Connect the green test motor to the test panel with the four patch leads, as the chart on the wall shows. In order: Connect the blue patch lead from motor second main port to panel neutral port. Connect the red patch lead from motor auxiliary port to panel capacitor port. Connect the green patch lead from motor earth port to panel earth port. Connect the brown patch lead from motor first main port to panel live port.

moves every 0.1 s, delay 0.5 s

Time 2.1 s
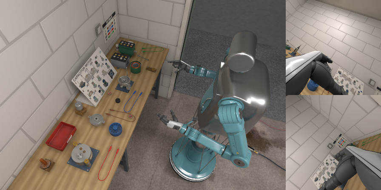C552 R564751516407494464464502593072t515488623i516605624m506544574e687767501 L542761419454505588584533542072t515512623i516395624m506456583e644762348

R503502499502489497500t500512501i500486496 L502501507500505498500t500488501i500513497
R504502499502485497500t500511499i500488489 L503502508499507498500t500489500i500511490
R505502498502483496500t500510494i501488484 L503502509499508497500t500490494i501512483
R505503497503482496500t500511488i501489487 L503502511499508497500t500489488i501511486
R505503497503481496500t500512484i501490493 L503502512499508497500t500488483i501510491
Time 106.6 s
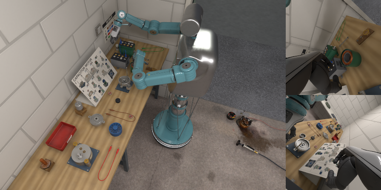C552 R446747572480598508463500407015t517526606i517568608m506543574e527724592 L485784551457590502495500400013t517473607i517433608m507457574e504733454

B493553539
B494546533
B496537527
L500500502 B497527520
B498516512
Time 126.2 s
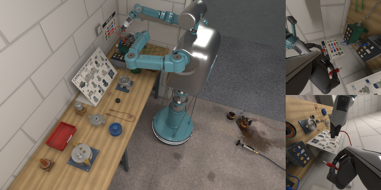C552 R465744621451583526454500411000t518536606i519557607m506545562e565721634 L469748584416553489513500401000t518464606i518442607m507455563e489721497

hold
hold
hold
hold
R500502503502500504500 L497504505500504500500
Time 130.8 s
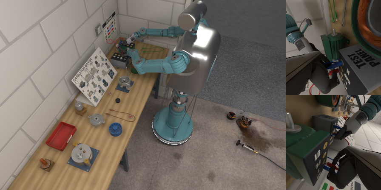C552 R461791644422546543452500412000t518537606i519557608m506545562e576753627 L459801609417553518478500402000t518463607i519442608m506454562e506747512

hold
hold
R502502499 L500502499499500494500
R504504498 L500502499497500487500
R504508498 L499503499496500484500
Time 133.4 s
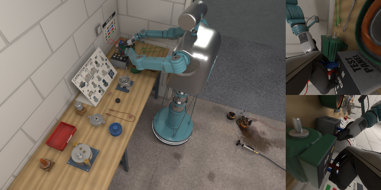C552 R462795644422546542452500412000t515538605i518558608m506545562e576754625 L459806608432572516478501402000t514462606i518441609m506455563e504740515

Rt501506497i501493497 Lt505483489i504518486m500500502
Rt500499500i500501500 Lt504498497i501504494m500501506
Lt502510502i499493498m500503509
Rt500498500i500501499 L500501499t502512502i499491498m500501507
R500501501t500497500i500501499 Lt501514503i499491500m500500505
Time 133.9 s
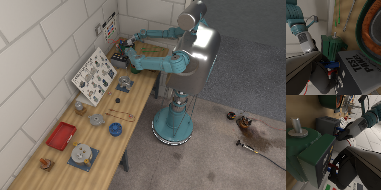C552 R462795644422546542452500412000t515538605i518558608m506545562e576754625 L459805608432572515478501402000t514462606i518441610m506455563e503740515

Rt500493501i499505499m500499502 Lt500506500i499495500m500500504
Rt501491501i499508499m500499506 Li500499500m500499505
Rt502493501i499508499 Lt500499499m499499506
Ri500503500m500500506 Lm499499506
R499500500m500500506 L499501499m499498506
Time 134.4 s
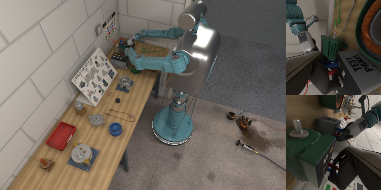C552 R463795644422546543452500412004t515535605i518561608m506545562e577754626 L459805608432572515478500402014t517474608i517432607m507457570e503740515

R501496499m500500505 L501498498m500498506
R504491496t500496500i500503500m500500504e512498513 L505494497t499503500i499497500
R509485491t499491501i499508500 L512486495t499509500i499492500e488492487
R513478487t498488502i498511501 L519479492t498511502i498489502m500500499e485490482
R517470483t499491502 L524473489e485490478
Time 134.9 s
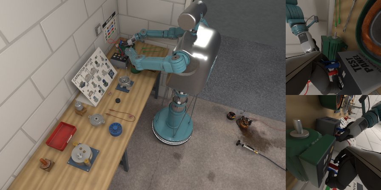C552 R463795644422546543452500412014t517527606i517568608m506544571e577754626 L460805608432571515478500402015t517474607i517432607m506457574e503740514

R519465480 L528469487i499496501m500501496
R520464479 L530466487t500502500m500501496
R521464478e520502508 L530466487
R520463479 L530466486m500500499
R519466480 L528469485
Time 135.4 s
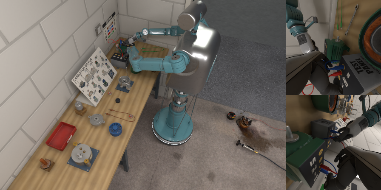C552 R468785639422545543452501412030t516516608i516578609m506544574e586752636 L467797604432572515479500402030t515484608i516422609m506456578e497737506

R517484483499503499500 L518481478499502500500
R515504487498508498500 L505495470499504500500
R513517489496511494500 L495510462500505500500
R513522491494513491500 L490519456500505501500e496504453
R515523491492514490500 L493520452501505503500e500505449
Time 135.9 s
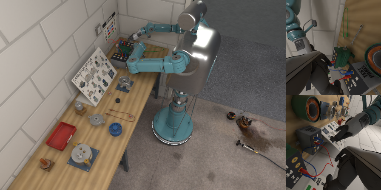C552 R480765627422546543452500413032t516515608i516579609m506544574e596751641 L484778596432572516478500402032t516486608i516421609m506456574e492731497

R517522489491514490500t500502499i500497499 L499516450502504505500t501497499i501503499e505508447
R518518488491513490500t501508498i501492499 L504510452502504506500t501491499i501508499e508507449
R518515488492512492500t501509499i501494500 L507506457502504506500t501492500i500503500e510504455
R518512488495508495500t500508498i501493498m500500499 L508503466502503506500t500493498i501506498m500500499
R517509488497504497500t500499500i500498500m500500501 L507501475501502505500t500501499i500502499m501500500
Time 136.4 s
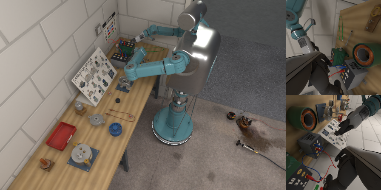C552 R487774623437558552436500423032t516515608i516579609m506544574e599760634 L481783577432570521470500405032t516486608i516421609m506456574e489731476

R511505493499502499500t500500499i501495500 L504500486501501503500t500499499i501505499m500500501
Rt500499500 Li500504501m500500501
R499501500t500502500
R499501500t500503500i500498499 Lt501496500
Rt501510497i501490495m500500497 Lt501492498i502508497m500500498
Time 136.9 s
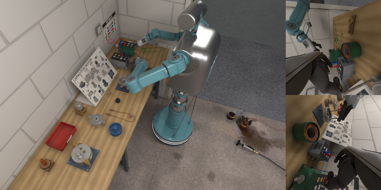C552 R498782616455571554423500436020t516523606i517571607m506544574e601767628 L485785556426561528464500407020t516478606i517428607m506456574e494734454

Rt501503500i499500500m500499500 Lt500497500i500501500m500500499 B496499496
Rt501505499i501496499m500500499 Lt500495498i501506497m500500498 B484494485
Rt500497502i499505503m500500501 Lt500502501i499496501m500500501 B469489470
R505498500500500500500 B458485459
Ri499504501m500500501 B455484456
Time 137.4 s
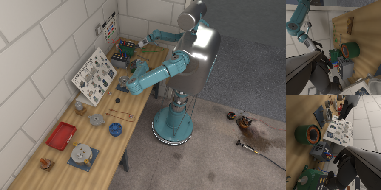C552 R498783616455571554423500436011t517528605i518563605m506544573e602768627 L485786555426561529464500407012t517472606i518435607m506456574e495734452

B461486462
B473491473
L497501500500501500500 B490497487
B509502490
B526506480
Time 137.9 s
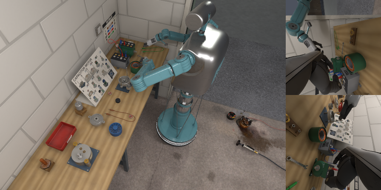C552 R531782624462571560415500447014t517526606i517567608m506544574e631767623 L510785566430561538452500412014t517473606i517432607m506456574e504734461

B539508465
B546509457
B545509458
B536508466
B521504479
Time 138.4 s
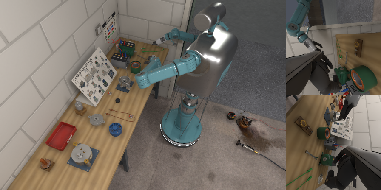C552 R538782632467571562411500454014t517526607i517568608m506543574e642768621 L512785575433560544445500417014t517473606i517432607m506456574e503734470

hold
hold
L502499498
hold
hold
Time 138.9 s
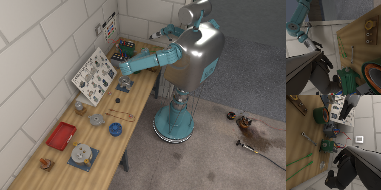C552 R534783652476571566406500465014t517526607i517568608m506543574e637767628 L502786599440561552435500424014t517473606i517432607m506456574e478733497

hold
hold
hold
hold
hold
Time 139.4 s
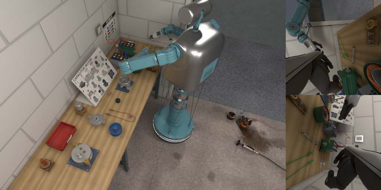C552 R535783651475571566406500465014t517526607i517568608m506543574e637768628 L503786598439561552435500424014t517473606i517432607m506456574e479734497

R498503501498504499500
R496506503495507498500
R494508504492511498500
R494510506490514498500
R493512506489515498500
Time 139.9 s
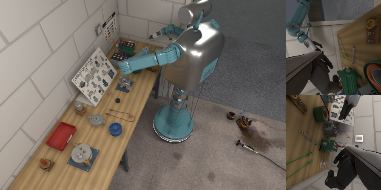C552 R535783651476571566406500465014t517526607i517568608m506543574e637768628 L503785598439560552435500424014t517473606i517432607m506456574e479734497

R492513506489516498500
R491514506488516499500
R491515507488516500500
R491515507489516500500
R491515507489516501500e485495501
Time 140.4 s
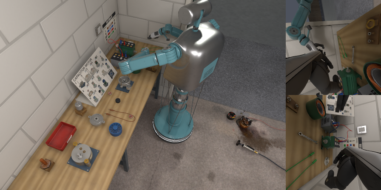C552 R533788653491581558401500485014t517526607i517568608m506543574e628769624 L503785598439560552435500424014t517473606i517432607m506456574e479734497

R491515506489515502500e488492505
R492515507489515502500e490491507
R492514505489516503500e491491508
R492513504489516504500e492493505
R493512505489515505500
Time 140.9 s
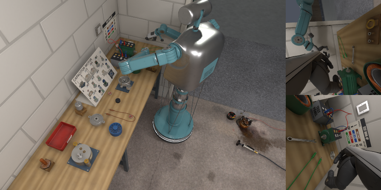C552 R528797656506592537401500517014t517526607i517568608m506543574e618769621 L503785597439560552435500424014t517473606i517432607m506456574e479734497

R494512503489515506500
R494511502489515506500e495499499
R495510502489515507500e497498502
R496509502490514507500
R496509500490514508500
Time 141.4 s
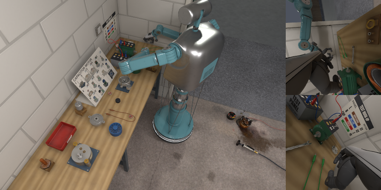C552 R525804657508598518409500542014t517526607i517568608m506543574e613765623 L503785598439560552435500424014t517473606i517432607m506456574e479733497

R497507499490514509500
R498506499490515509500e505503499
R499507499491514510500e508504499
R499506499492514511500e509505499
R499505497492514511500e510506497
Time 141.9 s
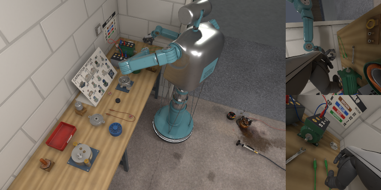C552 R522809657498600497423500564014t517526607i517568608m506543574e611766621 L503785598439560552435500424014t517473606i517432607m506456574e479734497

R500505497492514511500e512506498
R500505497493514512500e513507497
R501505496493514512500e512510492
R501505496494514513500e512510491
R501505495495514513500e511510488
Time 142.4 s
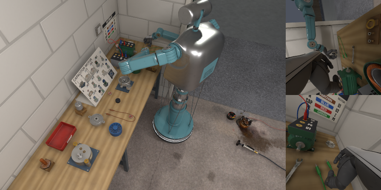C552 R520812656476596484443500582014t517526607i517568608m506543574e615768620 L503785598439560552435500424014t517473606i517432607m506456574e479733497

R502507496496514513500e510510485
R501507496496514513500e509510485
R501508496497513512500e506510483
R501510496498511511500
R501513497498509509500
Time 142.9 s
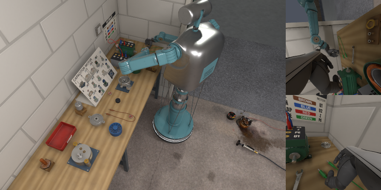C552 R519814654451586482466500594014t517526607i517568608m506543574e621773616 L503785598439560552435500424014t517473606i517432607m506456574e479734497

R501515497499506506500
R501511499500503503500
hold
hold
hold
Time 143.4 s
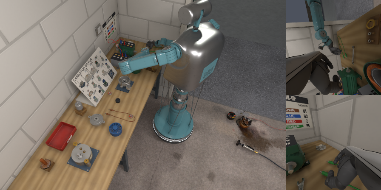C552 R519819652432572491487500599014t517526607i517568608m506543574e623778606 L503785598439560552435500424014t517473606i517432607m506456574e479734497

R492502499
R485505499
R483509499
R485512500
R490514500
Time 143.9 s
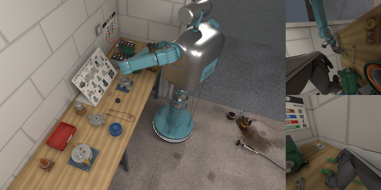C552 R519821652430571493489500599014t517526607i517568608m506543574e623779604 L503785598439560552435500424014t517473606i517432607m506456574e479734497

R495514500t500503500i500497500
R499513499t500503499i500498499
R500509500t501510496i502491496m500500498
R500506500t500502500i500499500m500500501
R500503500t500506498i501493498m500500499
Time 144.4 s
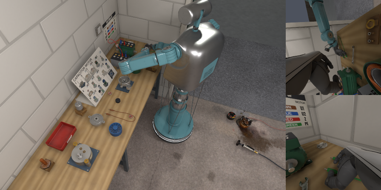C552 R512826652430571492489500599014t517526607i517568608m506543574e613776603 L503785598439560552435500424014t517473606i517432607m506456574e479734497

Rt501511495i502490495m500500497
Rt501517491i503483490
Rt502519489i503484490m500500497
R500501499t502519489i503484492m500500497
R501496500t502523486i501483493m500500497
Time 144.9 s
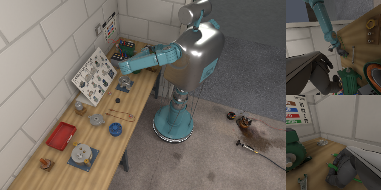C552 R511830652429571493489500599005t518533605i518561606m506544573e611776602 L503785597439560552435500424014t517473606i517432607m506456574e479734497

R500489500t501523485m500500497
R498477503500500499500m500500497
R495467505501499498500t500519486i503486492m500500497
R488460512503499495500t500515489i502489494m500500497e494491518
R480458518504499493500t500510492i502492495m500500497e481483523
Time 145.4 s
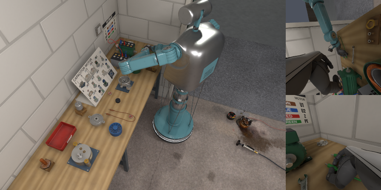C552 R512829652430571493489500599001t520535607i519557605m506544568e612776602 L503786598439561552435500424014t517473606i517432607m506456574e479734497

R476456522505499491500m500500497
R476455520505498491500t500509494i498491494m500501498
R478453517504497490500
R479452515504496489500e473464525
R480451512504496489500e475460525
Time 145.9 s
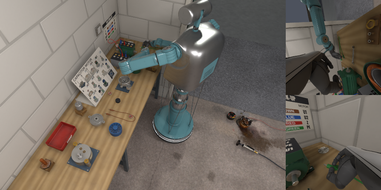C552 R506810658436576495488496599000t518536605i522558608m506544564e610773609 L503785598439560552435500424014t517473606i517432607m506456574e479734497

R483450510504496489500t502511494i502489493e477457522
R485448505504494489500t502510495i501490494e479455519
R488447502504494489500t502511494i501489493e480454516
R490447499504493489500t502510495i501490494e482453513
R492447495503493488500t501512494i502489494e484449510
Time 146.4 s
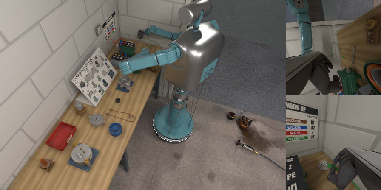C552 R495786666451587498481492598001t517536605i519558608m506545562e595755620 L503785598439560552435500424014t517473606i517432607m506456574e479734497

R496446492503493488500e487448508
R499447490503493489500t502513493i503488493e490449505
R501450488503492489500e492452501
R503453486503492489500t501512494i501489494e493453498
R505457485502493490500t502512494i495489493e496458496
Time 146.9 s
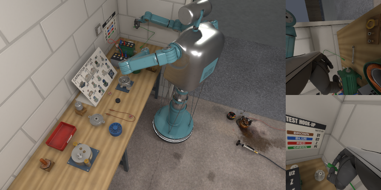C552 R490758666471596500468490594001t518535606i518558607m506545562e584731628 L503786598439560552435500424014t517473606i517432607m506456574e479734497

R507459486502494491500t504513493i495488492e496463494
R508463485502494491500t504511494i500489493e498466493
R508467485502495492500t501509496i501492497e500468492
R508470486502495493500t501511494i501490495e502470493
R508473487501495493500t499500503i500499503m500498512e502474491
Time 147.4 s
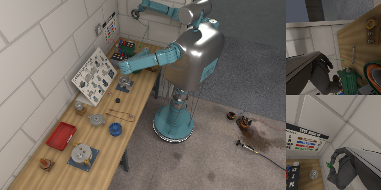C552 R492733659489599503454493588000t517538605i520556607m506545562e581706629 L503785598439560552435500424014t517473606i517432607m506456574e479734497

R508475488501496494500t500502502e501477491
R507480489501497495500t501507496i501494497m500499509e500483492
R504489494501498497500t503518487i504484488m500501500
Rt502516489i503485489m500500497
Rt502511493i503489494m500500497
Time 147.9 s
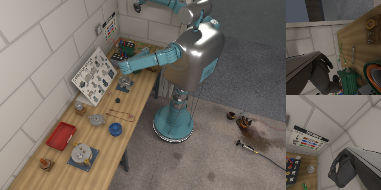C552 R497718653502600506446496584000t518541605i520552606m506544564e581689625 L503785598439560552435500424014t517473606i517432607m506456574e479734497

Rt501508494i502492495m500500498
R499510503501500499500t501503496i501498497m500500499 L503501503
R499522507501500498500t500493500i499509500m500500502 L507502507500499500500
R498536512500502500500t499485500i498517501m500499503 L510503511500496500500
R497545515497505504500t499485502i498517502m500499503 L512504514501494501500
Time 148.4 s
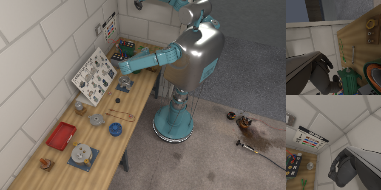C552 R499713650506600507443498582000t518542606i519551607m507543570e581685623 L503785598439560552435500424014t517473606i517432607m506456574e479734497

R498550516495509507500t499488502m500500502 L514505516501492502500
R498550516494512509500t500495500m500501502 L516505516501492502500
R498548515494513510500t500498500i500501500e505527512 L516504516501492501500
R498545513494513511500i500499500e506524511 L516505516501492501500
R498539512495513510500e506521507 L514505515501493501500
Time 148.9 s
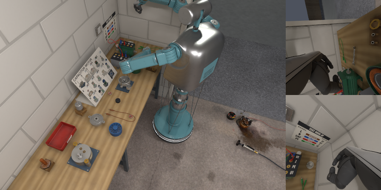C552 R498729655504600505447498585012t517528606i518567608m507542572e581693627 L507787602436560548440500420014t517473606i517432607m506456574e480738503

R498533510497513509500t500501500 L512504513500494501500
R499523507498511506500 L510503510500496501500
R499515504499509503500i500499500 L508502508
R499507502 L504501505
R500502500500502500500
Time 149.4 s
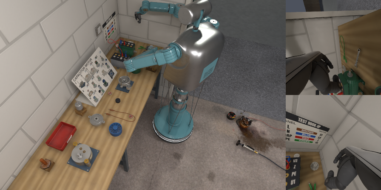C552 R496751661488599496467500594016t517525606i517569608m507544574e584706632 L514789610429558540451500413014t517473606i517432607m506456574e488747517

hold
R500500500
hold
hold
R500499499
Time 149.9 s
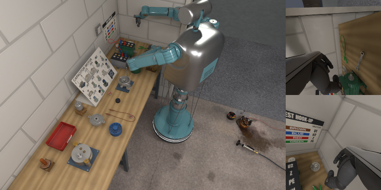C552 R496758663482598496480500598015t517526606i517568608m507544574e583711631 L517790613427557537454500411014t517473606i517432607m506456574e491750523

Re500501501 L500499500e498499503
R500499500e500503502 Le496503504
Re500506503 Le496507504
R500499501e500507504 Le495510504
Re500508505 Le495512505
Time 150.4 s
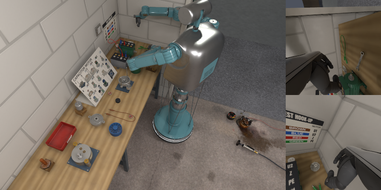C552 R496758663482598496480500598015t517526606i517568608m507544574e583711631 L517790613427557537454500411014t517473606i517432607m506456574e491750523

Re500509505 Le495513505
Re500510504 Le495512506
Re499509504 Le495511506
R500501500e499508503 L500500500e496510505
Re499505502 L500501500e498508504
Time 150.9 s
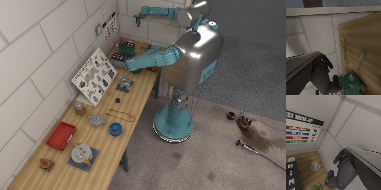C552 R496758663482598496480500598015t517526606i517568608m507544574e583714633 L517790613427557537454500411014t517473606i517432607m506456574e489754524

hold
hold
hold
hold
hold
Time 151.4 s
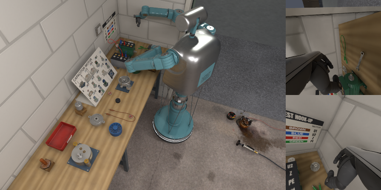C552 R496758664482598496480500598015t517526606i517568608m507544574e583718635 L517790613427557537454500411014t517473606i517432607m506456574e486759527

hold
hold
Re499508500
Re497517499
Re495521497
Re496520496
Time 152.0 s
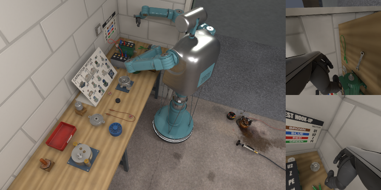C552 R496758664482598496480500598015t517526606i517568608m507544574e583718635 L517790613427557537454500411014t517473606i517432607m506456574e486759527

Re496518495
Re495519493
Re493518490
Re493517489
Re493516488
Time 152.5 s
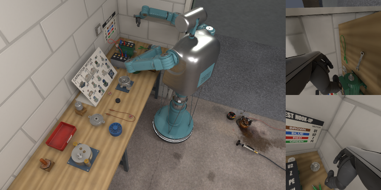C552 R496758663482598496480500598015t517526606i517568608m507544574e581726634 L517790613427557537454500411014t517473606i517432607m506456574e486760527

Re492515487
Re492513486
Re492511485
Re491510484
Re492508485
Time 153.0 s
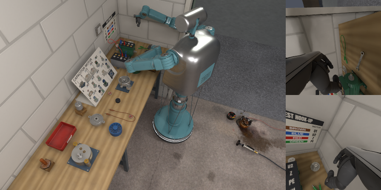C552 R496758664482598496480501598015t517526606i517568608m507544574e578735629 L517790613427557537454500411014t517473606i517432607m506456574e486760527

hold
hold
R500500500
hold
hold
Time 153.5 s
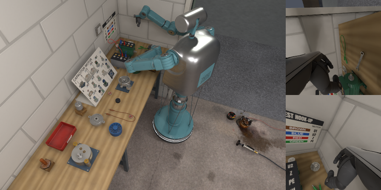C552 R496758663482598496480501598015t517526606i517568608m507544574e574740621 L517790613427557537454500411014t517473606i517432607m506456574e486760527

R503511501500500501500e507511505
R508524503500500502500e515523512
R512538504499499505500e525535518
R513546505498499508500e533539520
R514551504498497508500e536540517
R514553504498496507500e534538509
R514553504498496505500
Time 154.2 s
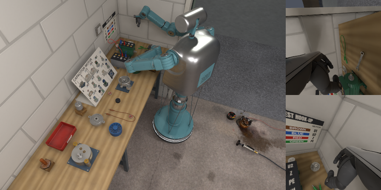C552 R497762664481598496480500598015t517526606i517568608m507544574e576745623 L517790613427557538454500411014t517473606i517432607m506456574e486760527

R513552504498496505500
R512553503499496504500
R511552503499497502500
R508549503500497500500
R506544502500497499500
